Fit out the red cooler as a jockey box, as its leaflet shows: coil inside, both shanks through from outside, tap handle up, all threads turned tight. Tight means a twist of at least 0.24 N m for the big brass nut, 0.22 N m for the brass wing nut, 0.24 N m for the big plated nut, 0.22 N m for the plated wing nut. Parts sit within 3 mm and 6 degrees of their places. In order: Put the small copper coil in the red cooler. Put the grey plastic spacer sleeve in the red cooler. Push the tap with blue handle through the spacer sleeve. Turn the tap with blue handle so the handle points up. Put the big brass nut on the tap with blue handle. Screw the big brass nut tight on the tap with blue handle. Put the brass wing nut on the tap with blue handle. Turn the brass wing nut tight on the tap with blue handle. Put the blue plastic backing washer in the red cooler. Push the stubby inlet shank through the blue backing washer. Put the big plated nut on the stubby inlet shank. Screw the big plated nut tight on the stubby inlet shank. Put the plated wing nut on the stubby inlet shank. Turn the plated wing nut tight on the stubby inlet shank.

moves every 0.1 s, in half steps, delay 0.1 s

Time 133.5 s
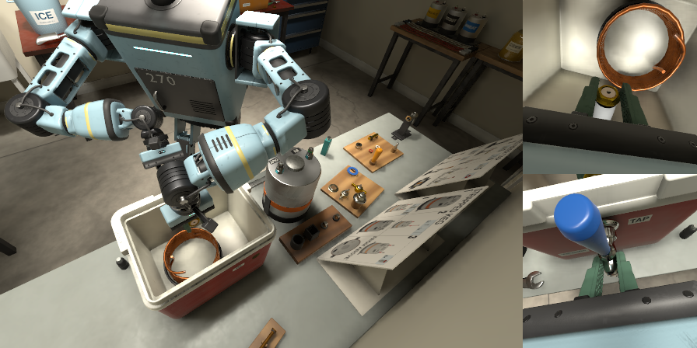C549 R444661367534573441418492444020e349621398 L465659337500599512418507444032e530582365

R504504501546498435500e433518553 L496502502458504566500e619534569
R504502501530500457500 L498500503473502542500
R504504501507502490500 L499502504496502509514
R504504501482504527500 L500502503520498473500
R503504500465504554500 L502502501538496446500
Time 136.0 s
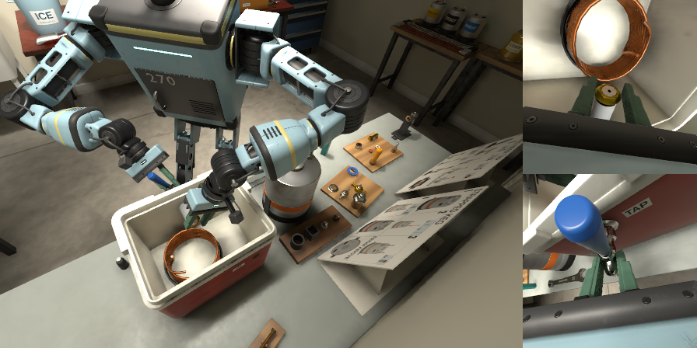C549 R444661367566566463427544448020e334625409 L464658337457589485425455452044e555589379

R501504498458504563500 L501502498543496435500
R500504497452504571500e591474438 L503500500549496427500
R498502496453502570500 L504498501548496429500
R497500498455502566500 L503496502544496431500
R498498499464502551500 L500498503534496448500
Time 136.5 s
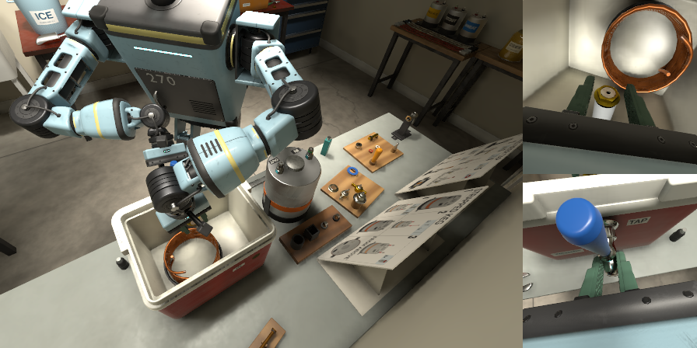C549 R444661367521571433419474447020e354621396 L465659337514596524420525445045e524582364

R500500497480502530500 L499496502520498470475
R500500497502500497500 L502502501498500503500e504492501
R500502500525498464500 L498504499475504536500
R500506500540498440500e402520537 L500504497460504557500
R502506501548498429500 L498504499453504570500
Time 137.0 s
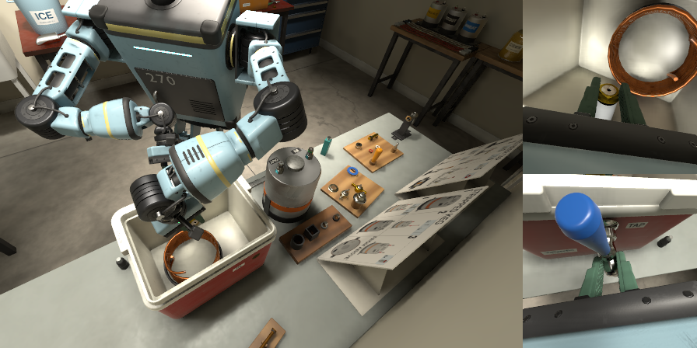C549 R444661367522571433420473446020e359619394 L465658337515596524420526445028e516582362

R502508501553498425500 L497504498451504576500
R503506502553498425500e413528563 L496504499451504576500
R503506502542498441500 L497502500463504560500
R502504501525500466500 L499502502479502534517
R504506501500502503500 L499502502504500495500
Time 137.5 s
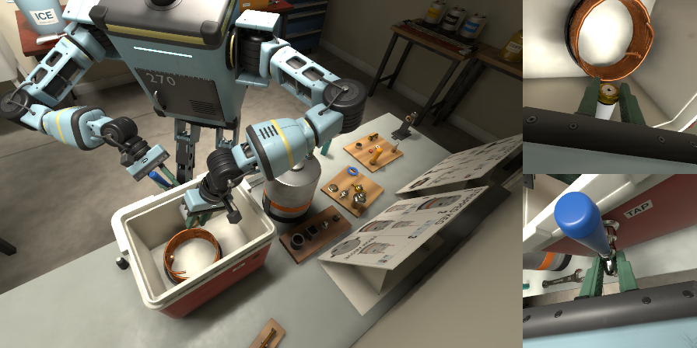C549 R444661367566566463427543447020e335625408 L464658337457589485425455452028e553587377

R504506501478504536500 L502502501526498462500e432470454
R501504498461504558500 L501500498540498440500
R498504499453504570500 L504502498547496430500
R500502497452504571500 L504500501548496429500
R500502497455504566500e603472449 L503496502547496430500e342498457
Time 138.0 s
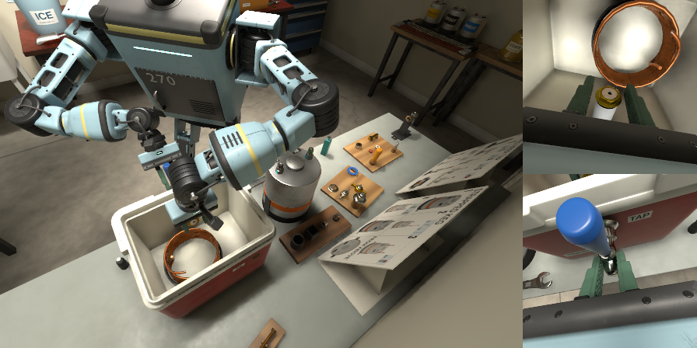C549 R444661367533573441417493445020e347623400 L465659337498599512418505444045e535582367

R498500499464502555500 L500496503539496442500
R498498499475500536500 L497496500523498462500
R500500497495500506500 L500500500503500492475
R501502498519500472500 L500504500482502527500
R501504498536498445500e412518531 L500504500465504554500
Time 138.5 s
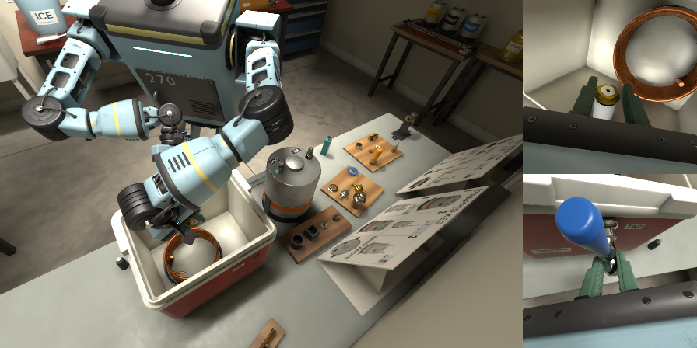C549 R444661367511567427424459450020e364618392 L465658338527591532426541447031e508584361

R500506500546496432500 L498506499454504568500
R502508501552498427500 L496506499452504574500e658508556
R503508502553498425500 L496504499451506576500
R503506502546498435500 L496502502458504563500
R504504501530500457500e462512534 L498502503474502541500
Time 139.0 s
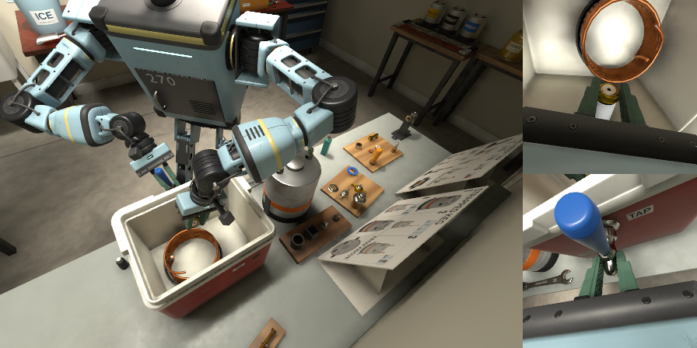C549 R444661367559569458423532445020e339624405 L464658337466594490421466449028e546584373

R504504501507502490500 L499504502497502508517
R504506501482504527500 L502504501520500473500
R503506500466504552500 L503502500537496448500
R501504498455504566500 L503500500546494432500
R500504497452504571500e597472440 L503500500549496427500e345474437
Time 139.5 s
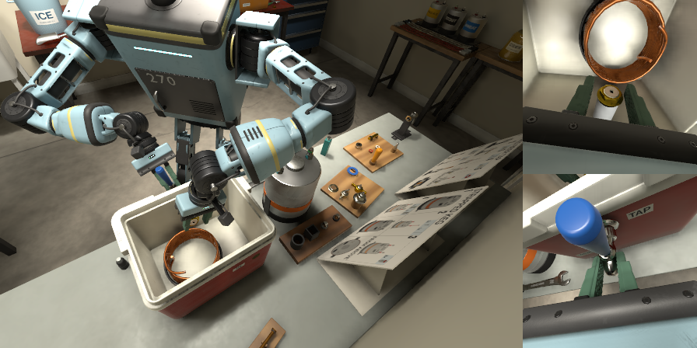C549 R444661367547573450418515444020e340625404 L465659338481598501418484445045e545584372

R500502497454504568500 L502498501547496430500
R500500497459502562500 L502496501542496437500
R500500497473502542500 L500498503528498456500
R498498499485500524500 L499498502515500476500
hold
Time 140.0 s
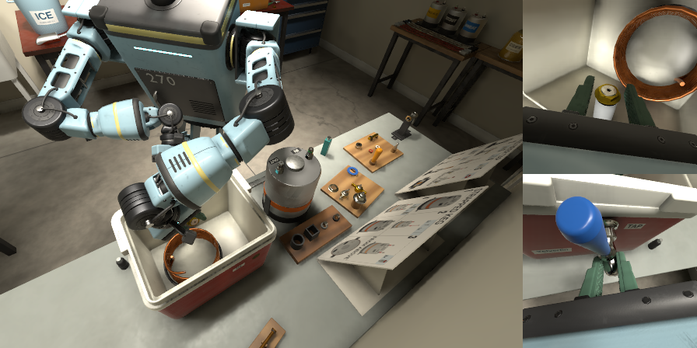C549 R444661367508565425425454452020e365619392 L465658338531588535427546449045e509584361

L500502500502500497500
R500500500498502499500
hold
hold
R500502500516500475500 L498502499482502524475
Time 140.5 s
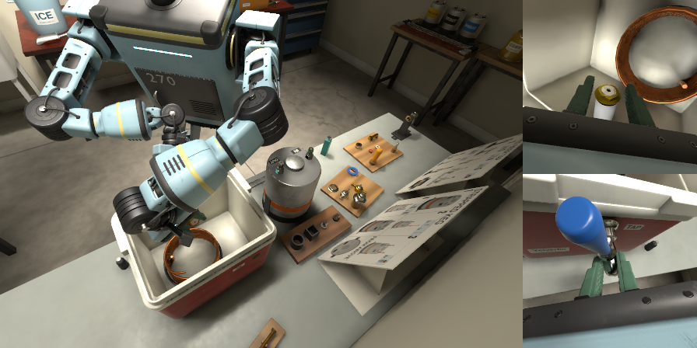C549 R444661367507564423426451453020e366619392 L465658338533587537429549450045e505585361

R501502498536498449500e416514525 L498504499464502551500e621470515
R501504498546496435500 L500502497455504566500
R503504500548498429500 L496502499453504572500
R503506502551498426500e403528563 L496502499452504574500
R504504501549498427500 L494500501453504572500
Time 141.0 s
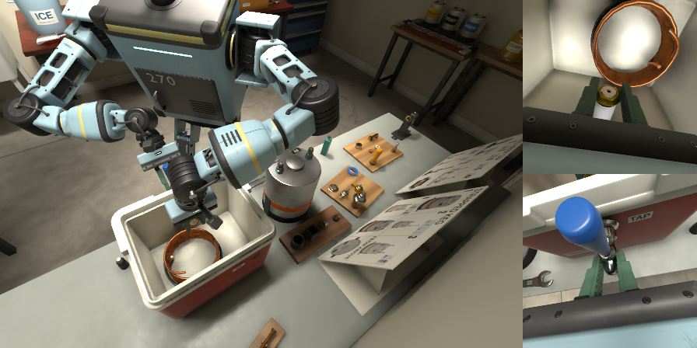C549 R444661367545573449418510443020e346623400 L464659337485599502417488445031e535581367

R504502501536500449500 L498500503469504552500
R504502501518502476500 L499500504486502525514
R504504501492504514500 L500500503511500488500
R503504500470504543500 L503502500531498456500e421466449
R501504498458504563500 L502502497543496435500
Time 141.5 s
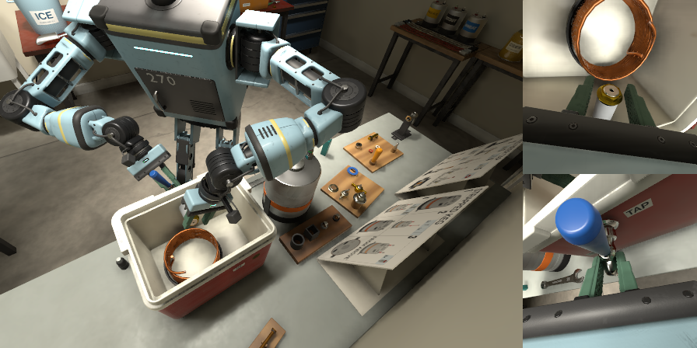C549 R445661367559569459423534447020e336626408 L464658337464593490422465449045e552587377

R500504497452502571500e591474438 L503500500549496427500
R498502496452502571500 L503498502548496429500
R498502496455504566500 L503496502543496432500
R500500497466504549500 L502496501534496448500
R498500499480502530500e550484483 L499496502521498468475
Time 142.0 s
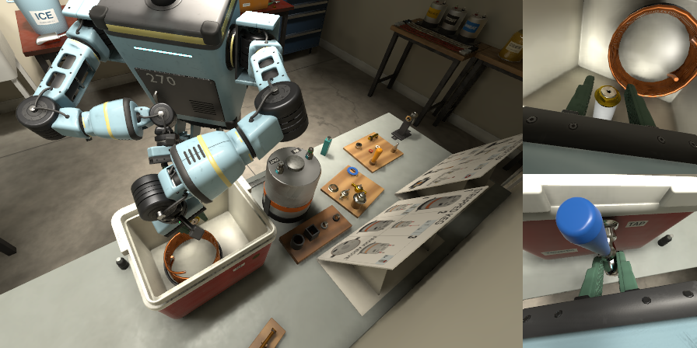C549 R444661367513568428422462450020e359620394 L465658338524592530424537447045e516582362

R498500499502498497500 L500500500498502503500
R500502497525498464500 L500504500475504536500e586474512
R501506498542498441500 L498506499460504560500
R502510501550498430500e393530553 L499510502454504568500
R502510501552498427500e399528562 L497510500452504574500
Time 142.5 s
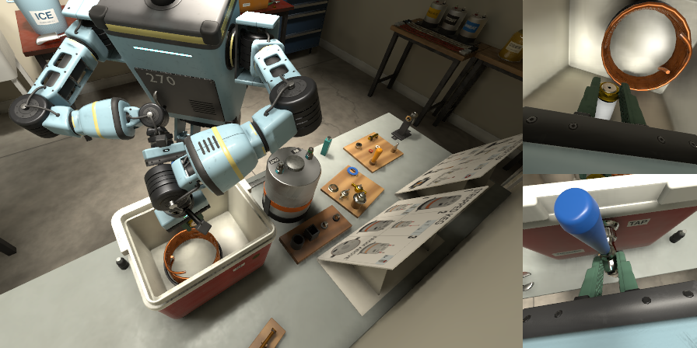C549 R445660367532573440418489444020e354621396 L464658337502599514418510444028e524580364

R503510502552496427500e413528563 L497510500452504574500
R502508501540498443500e441522548 L496506502462504557490
R503506500525500466500e472512527 L497506500479504532517
R503508500500502503500 L497508500504502495500
R503506500475502536500 L500508500526498462500
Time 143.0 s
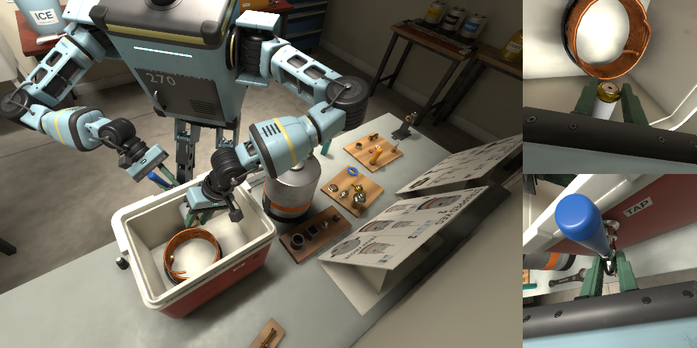C549 R444661367567565464427545448020e334625409 L464658337456588484425454452033e555586378

R501506498460504560500 L501500498542496441500
R500504497453504570500 L506500499548496429500
R500504497453504570500e597472440 L504498501548496429500
R498502496454502568500 L503496500545496429500
R497500498462502557500 L502496501539496442500e362512474
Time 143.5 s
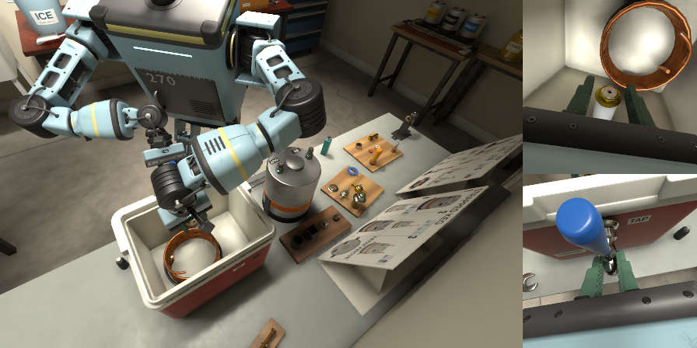C549 R445661367524572434418479447020e352622397 L465659338510597521419521445045e526581364

R498500499475502536500 L499496502525498464500
R498500499494500508500 L500500500503500492475
R500502497519498474500 L500502500481502526500
R501504498538498446500e413516533 L500504500463504552500
R502506501547498430500 L498506499454504568500
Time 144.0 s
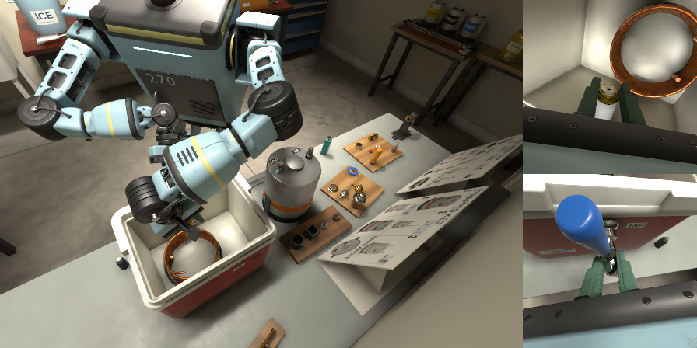C549 R444661367519570432421470447020e361620393 L465658338518595526422530446028e513582361

R502506501551498426500 L496506499452504574500
R503508502553498425500e408530563 L496506499451504576500e650530570
R503506502545498436500e433520553 L497502500458504566490
R504504501530500457500 L499502502474504541500
R504504501507502490500 L499504502497502508517
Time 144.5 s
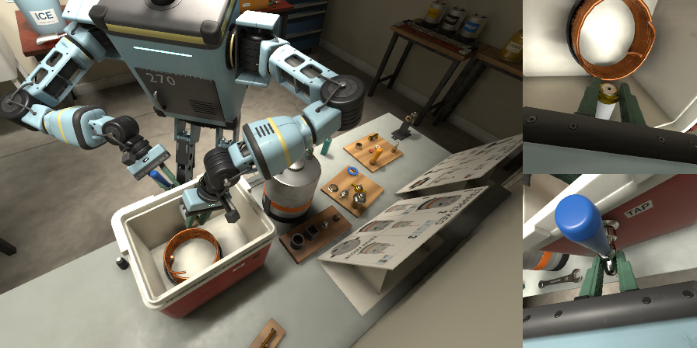C549 R444661367565566462426542447020e336625407 L464658337458590485424457451028e551585376

R504506501482502527500 L502504501520498473500
R503506500465504554500 L503504500537496448500
R501504498455504566500 L503500500546496432500
R500504497453502570500e595472439 L504500501549496427500e347476438
R500502497454502568500 L503496500545496429500
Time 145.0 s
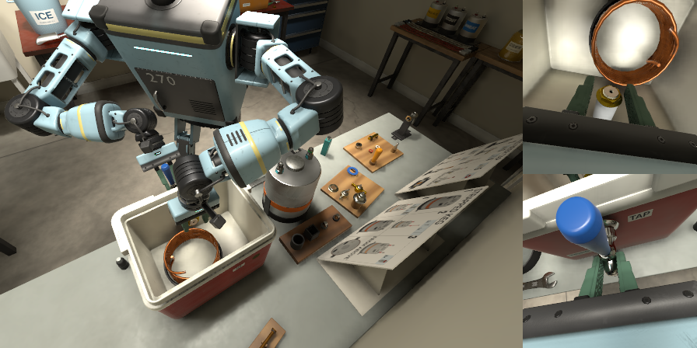C549 R444661367537573443417498445020e345624401 L464659338494599510417501444045e537581368

R500500497459504562500 L502496501541498436500
R500500497472502544500 L500498503530498457500
R500500497485500524500 L499498502515498476500
R498500499493500510500
hold
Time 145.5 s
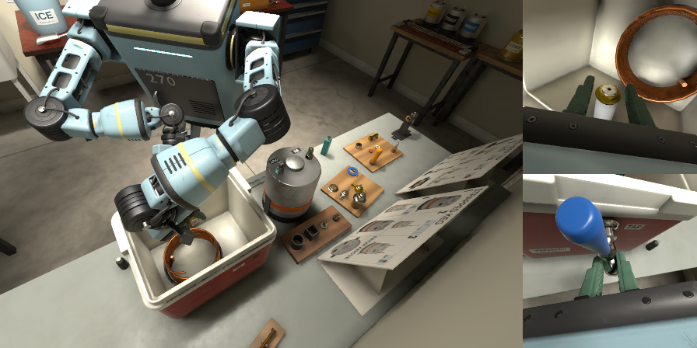C549 R444661367507564424426452453020e366619392 L465658338533587536428548449045e506584361

hold
R498500499504502495500 L500502500498500503475
R500502497516500475500e460502510 L500504497485502524500
R501504498533498452500 L498504496468504549500
R500506500545498436500 L498504496457504565500e650480533
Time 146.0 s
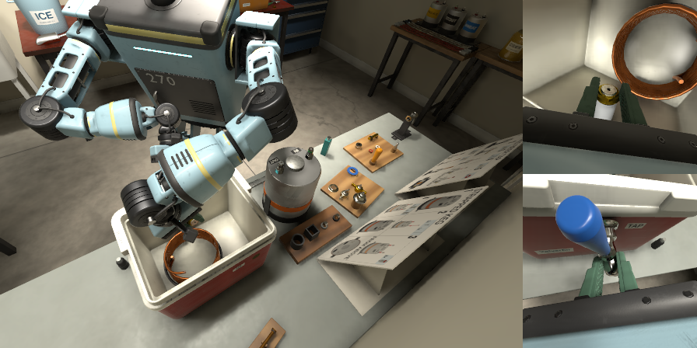C549 R444661367516569429422465449020e363619393 L465658338523593529423535447028e510582361

R502506501549498427500 L497504498453504572500
R503506502552498424500 L497504498451504576500
R503506502551498428500e422522557 L497502500453504572500e636534572
R504504501536500449500 L497500500467502550500
R504504501517500478500 L499500502488502523517
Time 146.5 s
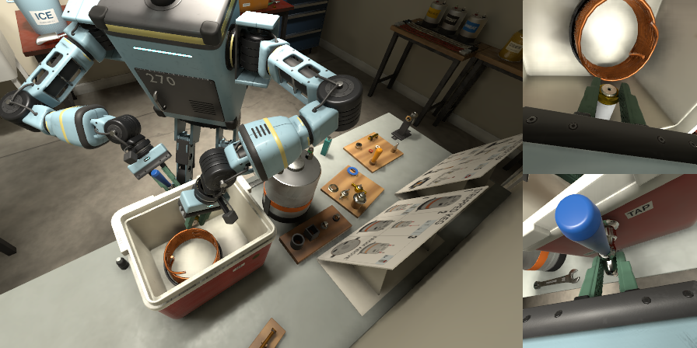C549 R444661367563567461425540447020e337625407 L464658337460591487423459450028e549584375

R504504501492502514500 L502502501512500487500
R503506500472504544500 L504502501531496456500
R501506498458504563500 L501500498542496437500
R500504497453502570500 L503502500548496429500
R500504497452504571500e602472444 L503500500549496427500e338486446
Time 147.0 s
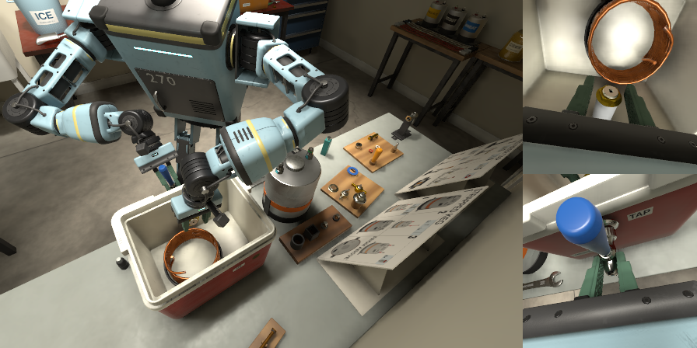C549 R444661367541573446417505444020e343624402 L464659338488599506417493444045e540581370

R500502497454504568500 L503498502547496430500
R500500497467502550500 L500494503534498448500
R500500497480500530500 L499498502520500470475
R500500497502500497500 L500500500496500502500
R501502498525498464500e438510519 L498504499474502535500
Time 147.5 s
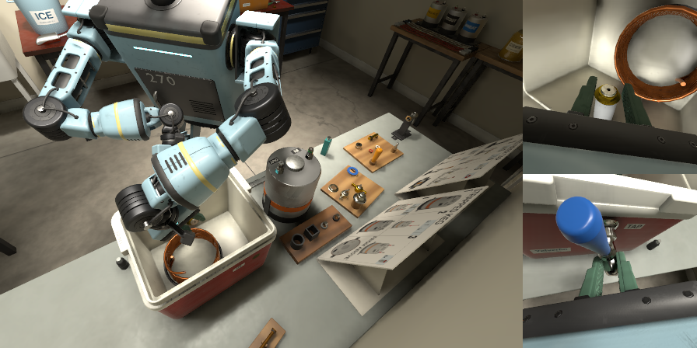C549 R444661367508565425425454452020e365619392 L465658338531588535427546449031e506583361

R500506500540496440500 L498504499460504560500
R503506500548498429500 L498506499455504571500e658492543
R503506502552498427500 L496506499452504574500
R503506502553498425500e415526561 L496504499451504576500
R504506501542500441500 L497500500461504558500
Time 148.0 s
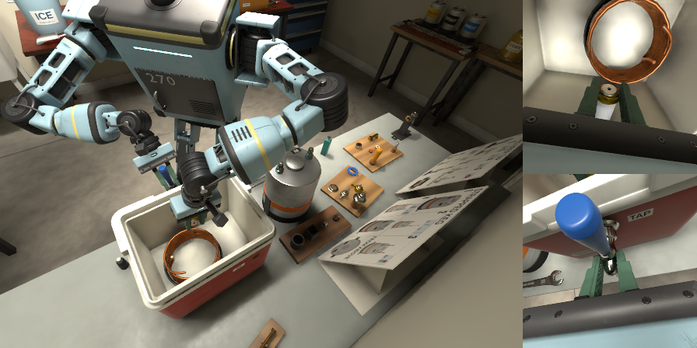C549 R444661367552572454420522444020e342624402 L464658337475597496419477447028e539580369

R504504501522500467500 L499500502479502534517
R504506501500502503500 L499502502504500498500
R504506501478504536500 L502504501526498462500
R501506498461504558500 L501500498540496440500
R500506497453502570500e587474440 L504502501547496430500e357466433
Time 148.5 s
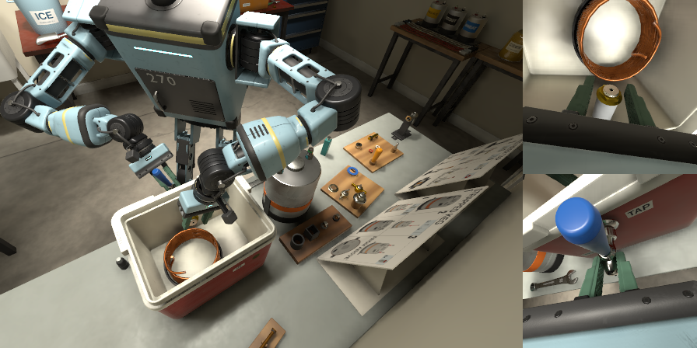C549 R444661367553571454420525446020e338626406 L464659338473596495419474447045e548583374

R500504497452502571500 L504500501548496429500
R500502497454504568500 L503496500547496430500
R500500497462504557500 L500496503539496442500
R500500497475502536500 L499496502525498464500
R500500497495500506500 L500500500504500491475
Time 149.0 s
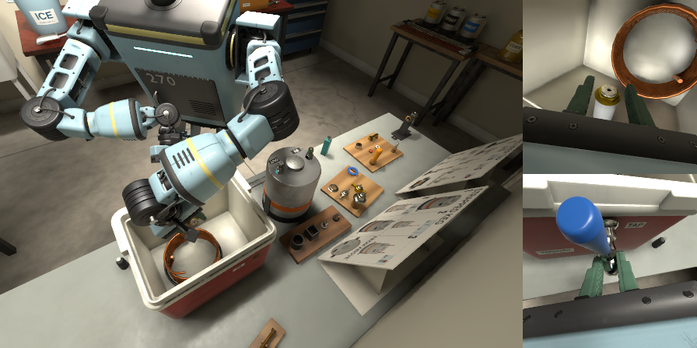C549 R444661367510566426424457452020e362620393 L465658338528590534426543448045e511582361

R500502497520498473500e453502512 L500504500481502526500e561478508
R501504498537496448500 L498504499463504552500
R503506500546496432500 L497504498454504568500
R503508502551498426500e398530559 L498508499452504574500
R503508502553498425500e410526560 L496506499453504577500
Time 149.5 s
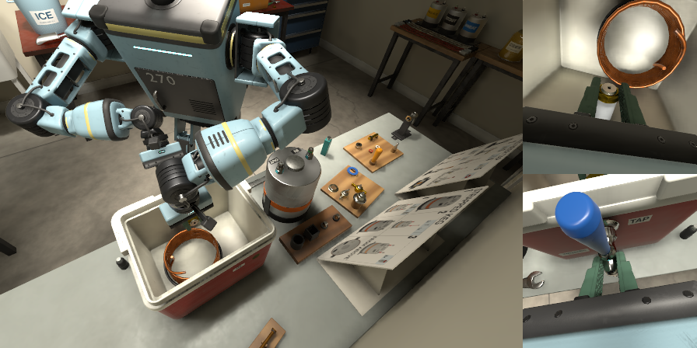C549 R444661367539574445418501443020e349622398 L464658338493599508417499444028e528579365

R503506502546498435500e433522553 L496504502458504566500
R504506501528500459500 L498502503474504541500
R504506501507502490500 L499504502496502509517
R504506501484502528500 L502506501520498473500
R503506500465504554500 L503506500538496446500e400462440
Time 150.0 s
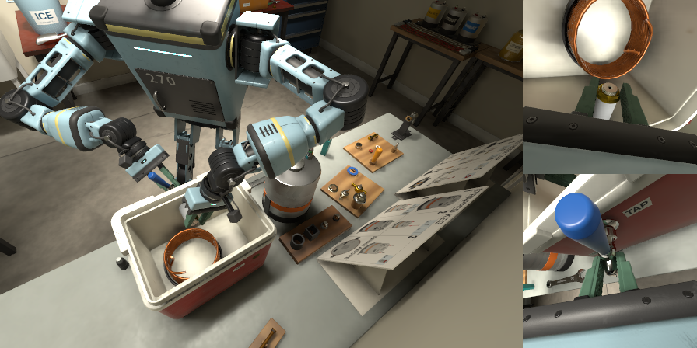C549 R444661367564567461425541447020e335626409 L464659338459590487424458451039e553585377

R501506498455504566500 L503500500546496432500
R500504497453502570500 L503498500548496426500
R500502497455502571500e604470448 L502496501547496430500
R500500497459504562500 L500496503541496438500
R500500497470502543500 L499496502528498456500
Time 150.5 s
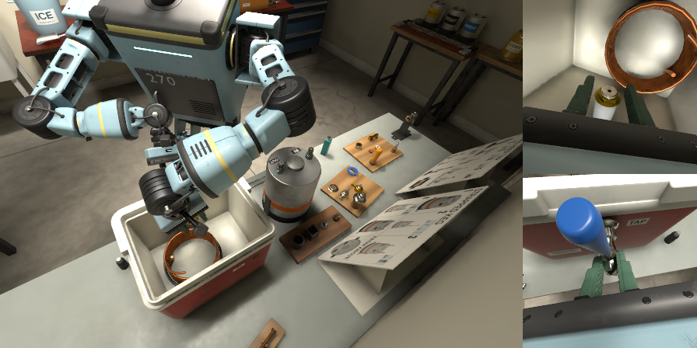C549 R444661367517570431420469448020e356621395 L464658338518595527422530445045e520579363

R500500497483500522500 L499500502516500475500
R500500497493500510500 L500500500
hold
hold
hold
R501502498516500475500e458504509 L500504497484500525475
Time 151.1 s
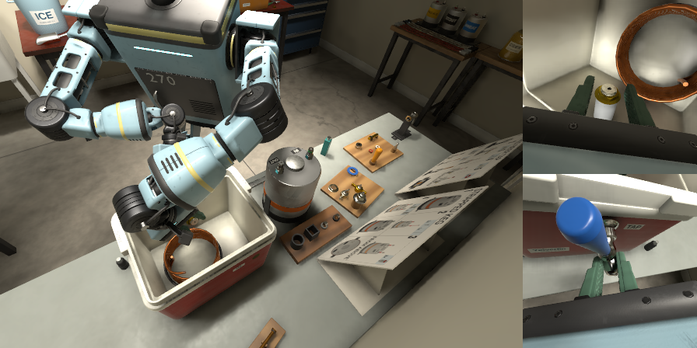C549 R444661367506564423427451453020e366619392 L465658338533587536428548449045e505583361

R501502498536498449500 L500504497467502550500
R503504500546496435500 L498502499457504565500e649474531
R502508501549498427500 L498504499452504571500
R503508502552498424500e403532563 L496504499451504576500
R505506504551498428500e420524557 L497502500453506572500
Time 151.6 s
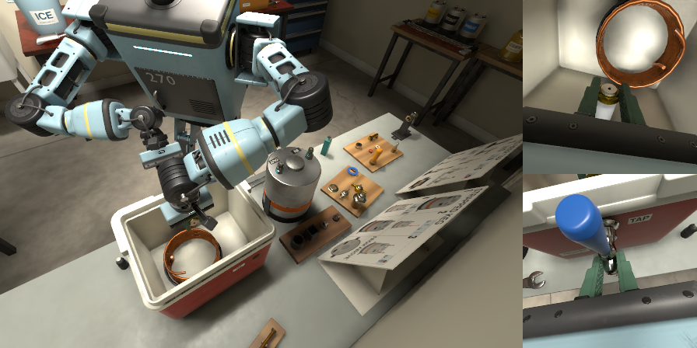C549 R444661367539574445418502443020e346623400 L464658338492599507417497444028e533578367

R504504501537500448500 L499502502467504550500
R504504501516500475500 L500502503488502523517
R504504501493502512500 L502504501512500487500
R503504500472504544500 L503502500531498456500
R501506498458504563500 L501500498543496435500e375458434
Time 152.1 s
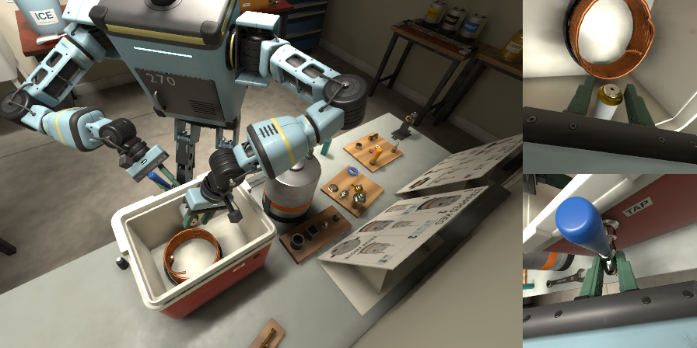C549 R444661367563567461425540447020e336626408 L464659338460591488423460450045e551584376

R501504498453504570500 L503500500547496428500
R500504497452504571500e603472442 L503496500547496428500
R500502497455502566500 L503498502546496432500
R500500497466502552500 L500496503534496448500
R498500499481502528500 L499498502520498470475
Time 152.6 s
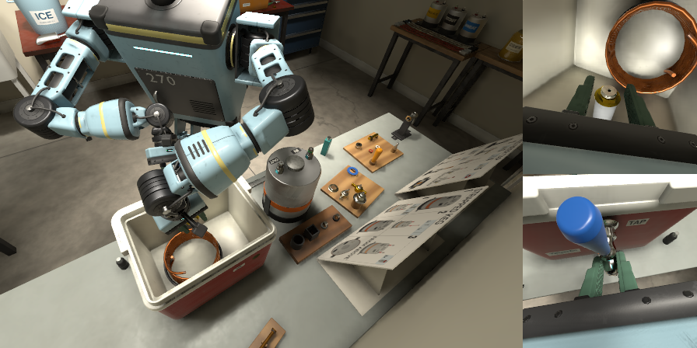C549 R444661367516569430421467449020e359620394 L465659338520594528422532446045e514580362

R498502499504500495500 L500500500498500503500
R501502498525498464500e438510519 L500504500475502536500e584474511
R500506500542496441500 L498504499458504559500
R502506501548498429500e394528551 L497506498453504570500
R503508502552498424500 L497504498451504576500
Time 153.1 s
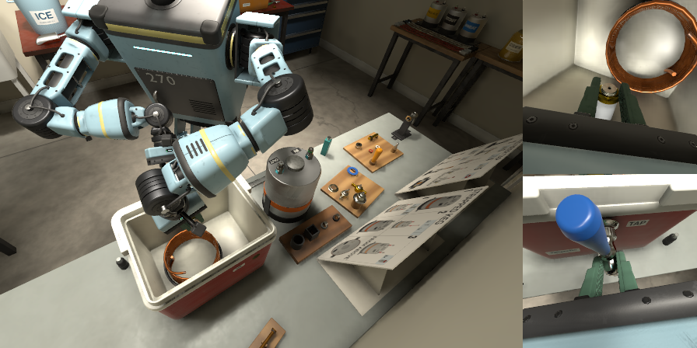C549 R444661367526573436419481445020e353621396 L464658338509598519419518444028e522578364

R503506502553498425500 L496504499451504576500
R503504502542498441500 L497502500463504560500
R504504501524500468500 L499502502480502533517e554520535
R504506501500502503500 L499502502502500497500
R504506501476504535500 L502502501525498464500
